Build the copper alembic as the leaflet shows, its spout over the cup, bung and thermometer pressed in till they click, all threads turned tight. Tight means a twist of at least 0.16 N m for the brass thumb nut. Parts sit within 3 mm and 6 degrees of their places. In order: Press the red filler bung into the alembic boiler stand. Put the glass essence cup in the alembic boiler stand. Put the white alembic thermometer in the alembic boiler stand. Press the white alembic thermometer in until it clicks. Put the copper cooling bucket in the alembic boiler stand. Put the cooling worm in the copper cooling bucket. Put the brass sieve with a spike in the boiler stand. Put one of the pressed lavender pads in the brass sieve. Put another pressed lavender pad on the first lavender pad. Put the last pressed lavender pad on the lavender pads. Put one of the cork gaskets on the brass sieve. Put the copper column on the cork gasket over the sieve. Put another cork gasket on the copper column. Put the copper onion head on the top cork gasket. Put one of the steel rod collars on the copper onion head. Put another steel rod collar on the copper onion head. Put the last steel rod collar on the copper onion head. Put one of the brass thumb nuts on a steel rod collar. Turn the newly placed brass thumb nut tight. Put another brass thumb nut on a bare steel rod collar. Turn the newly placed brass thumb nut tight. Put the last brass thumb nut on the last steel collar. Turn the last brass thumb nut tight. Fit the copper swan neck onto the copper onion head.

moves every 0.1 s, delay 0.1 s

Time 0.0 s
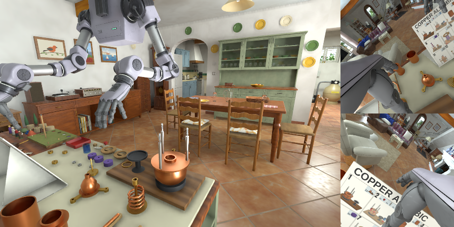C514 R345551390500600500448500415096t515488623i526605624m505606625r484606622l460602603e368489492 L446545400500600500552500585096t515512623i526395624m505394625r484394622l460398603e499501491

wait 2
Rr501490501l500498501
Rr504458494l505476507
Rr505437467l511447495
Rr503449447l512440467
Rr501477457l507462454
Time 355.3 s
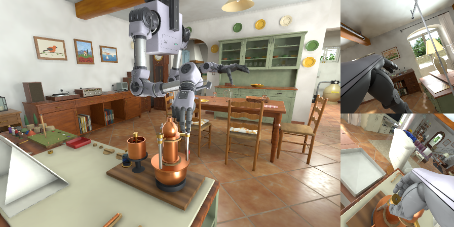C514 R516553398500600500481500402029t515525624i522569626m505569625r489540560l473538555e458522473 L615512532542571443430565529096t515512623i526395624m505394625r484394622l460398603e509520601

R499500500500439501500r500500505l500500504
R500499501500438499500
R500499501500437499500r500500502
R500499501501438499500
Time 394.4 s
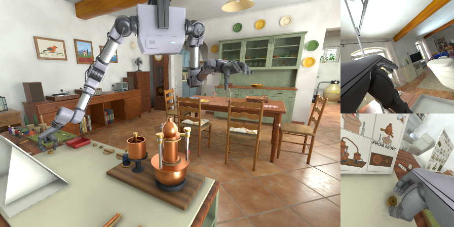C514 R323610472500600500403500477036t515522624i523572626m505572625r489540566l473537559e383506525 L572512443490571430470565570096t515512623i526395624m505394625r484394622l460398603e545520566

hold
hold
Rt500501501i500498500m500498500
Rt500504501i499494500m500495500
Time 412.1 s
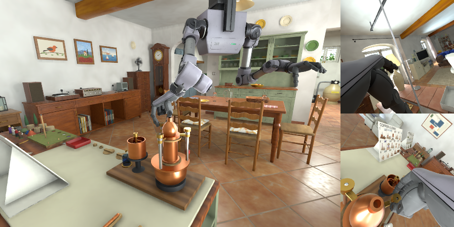C514 R491553413500600499409501541020t514530624i522564625m505565626r489540562l473538556e526501484 L675512468490571430469565570096t515512623i526395624m505394625r484394622l460398603e647520591

R501499501501484500500t501499500i500501500
R501502503500456500500i500501500m500499499
R501501501500446500500t500496500i500503500m500502499
R500500500500442500500i500503500m500503500
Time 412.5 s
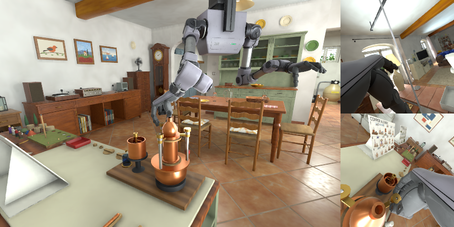C514 R491553413500600499403500526024t515528624i522567625m505567625r489540563l473538557e524506491 L675512468490571430469565570096t515512623i526395624m505394625r484394622l460398603e648520591

R500500499500441500500t500498500
R499500500499441500500t500499500r500500501l500500501
R499499500499442500500r500500502
R500499500499442499500t500503500i500497500m500497500r500500502l500500502
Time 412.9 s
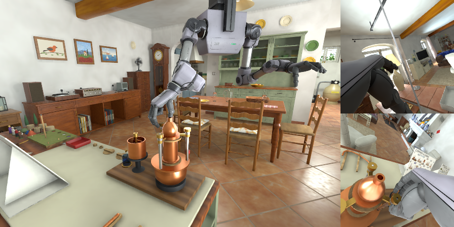C514 R492553413500600500411500454029t515525624i522569625m505569625r489540564l473538558e514513506 L675512468490571430469565570096t515512623i526395624m505394625r484394622l460398603e648520591

R500500499500442499500t500505500i500495500m500495500
R500499500499453499500m500495500r500500501
R499498500499475499500t500504500i500495500m500495500
Rt500499500i500495500m500499500
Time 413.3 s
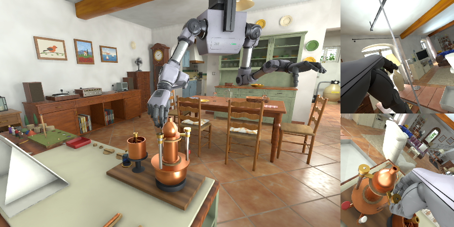C514 R492553413499600500475500403022t515528625i522565625m505565626r489540566l473538559e493509519 L675512468490571430469565570096t515512623i526395624m505394625r484394622l460398603e648520591

R500500499500499499500t500503499i500498499m500497499
Rt501511497i500496498m500495497r500500498l500500498
Rt501518495i500494498m500492497r500500497
R499500499500511499500t501518495i499492498m500492497l500500497
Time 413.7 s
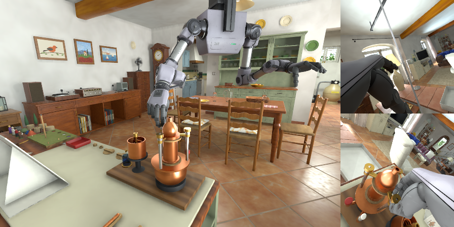C514 R492553413500600500477500403020t515528624i522564625m505564625r489540565l473538558e493508519 L675512468490571430469565570096t515512623i526395624m505394625r484394622l460398603e647520591

R499500499500533500500m500491497r500500497
R499500499501551500500r500500497l500500498
R499500500501558500500l500500498
R499500500500560501500r500500497l500500498
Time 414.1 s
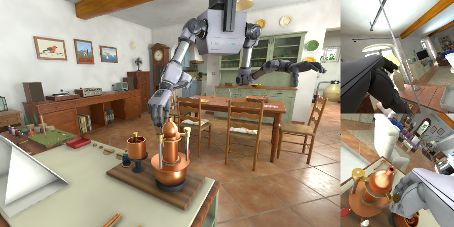C514 R492553413502600500432501426019t515529624i522563625m505564626r489540561l473538556e508513511 L675512468491571430469565570096t515512623i526395624m505394625r484394622l460398603e647520591

R499500500501559501500
R500500500501559501500r500501497l500501498
R500500500501559501500
R500500501500557501500t501510498i500496499m500495498r500500499l500500499
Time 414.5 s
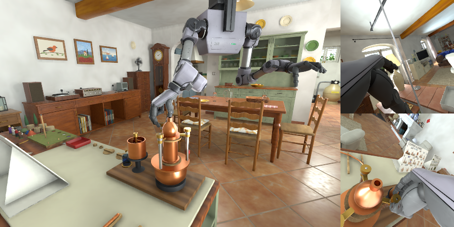C514 R491553413501600499400501491019t515529624i522563625m505564626r489540558l473538554e520510497 L675512468491571430469565570096t515512623i526395624m505394625r484394622l460398603e647520591

R500500501500554500500t500501500i500499500m500499500r500499501l500499501
R501500501501543500500t500499500i500501500m500501500
R501500501501506500500
R501501501500470499500t500499500i500501500r500500501
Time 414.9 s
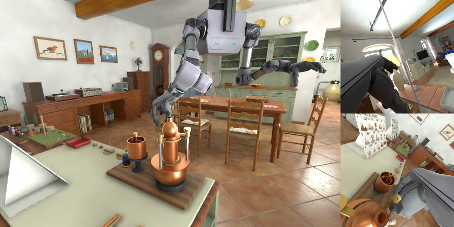C514 R491553413499600500422500563023t515528625i522565626m505566626r489540558l473538554e527495477 L675512468490571430469565570096t515512623i526395624m505394625r484394622l460398603e647520591

R501503502500449499500t500498500m500500499
R500501500500444500500t500495500i500503500m500504500
R500500499499441500500t500497500i500503499m500504500
R500500500499441500500
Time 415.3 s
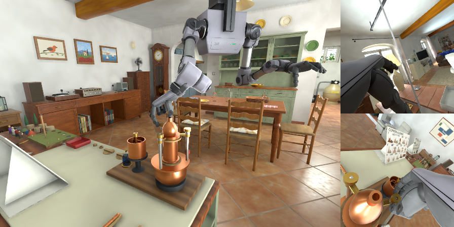C514 R491553413500600500400500499028t515525624i522567626m505568626r489540559l473538554e520510498 L675512468490571430469565570096t515512623i526395624m505394625r484394622l460398603e648520591

R499500500499440500500i500502500r500500503l500500503
R500499500499440500500t500503500i500500501m500498500r500500507l500500506
R500499500499440499500t500506500i500496501m500494500l500500505
R500499500500443499500t500506500i499495500
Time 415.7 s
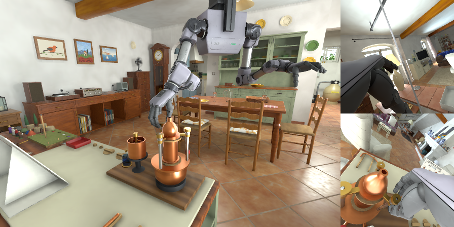C514 R491553413500600500427500432030t515524625i522569625m505569626r489540562l473538557e508513512 L675512468490571430469565570096t515512623i526395624m505394625r484394622l460398603e648520591

R500499500499478499500t500502500i499493500m500494500
R500499499499523499500t500499499i499493499m500494499
R502500499499551499500t500505499i500497499m500498499
R501500499500558500500t501512497i500496498m500496498r500500498l500500498
